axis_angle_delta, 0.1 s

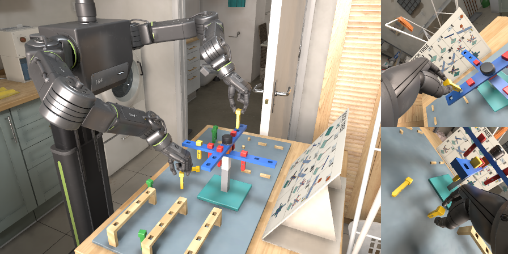R 445 -79 915, 0 0 -100, 93 35 0, 18, tips 13 18 104, 13 61 106, 5 36 63, -9 33 56, -18 33 50. L 588 55 1114, 0 -1 -100, -100 2 0, 4, tips 13 -29 104, 13 -52 105, 6 -38 53, -9 -36 47, -18 -35 42. Base. Camera 860 -811 1476, -41 80 -43, 89 45 -2

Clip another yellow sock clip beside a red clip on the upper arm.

right position: 0.0 0.0 0.0; rotation: -1.00 -0.01 -0.08 0.1; gripper: 1.8; thumb: 0.0 0.0 0.0; index: 0.0 0.0 0.0; middle: 0.0 0.0 0.0; ring: 0.0 0.0 0.0; little: 0.0 0.0 0.0
left position: -0.1 0.3 -0.4; rotation: 0.18 -0.79 -0.59 1.7; gripper: 0.0; thumb: 0.1 -1.1 -0.3; index: 0.2 1.1 -0.4; middle: 0.0 0.0 0.0; ring: 0.0 0.0 0.0; little: 0.0 0.0 0.0
base: 0.0 0.0 0.0
